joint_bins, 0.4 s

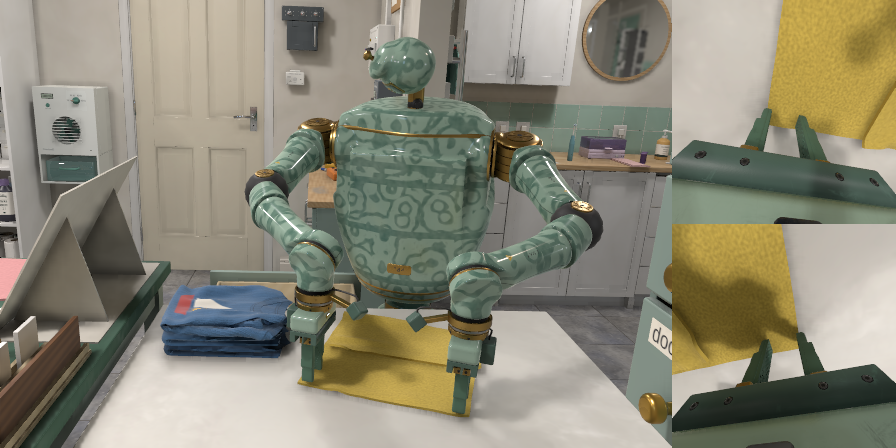R joints 86 6 -90 53 109 -97 -14, 602 -56 825, 1 -1 -100, 100 2 1, 35. L joints 83 28 -83 67 108 -100 -20, 596 204 822, -2 -1 -100, -100 0 2, 35. Torso joints 278. Base. Camera 1472 258 1346, -92 -29 -26, -31 95 3

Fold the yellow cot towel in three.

126 127 128 127 126 130 127 82 126 127 128 126 126 130 126 81 128 128 128 128
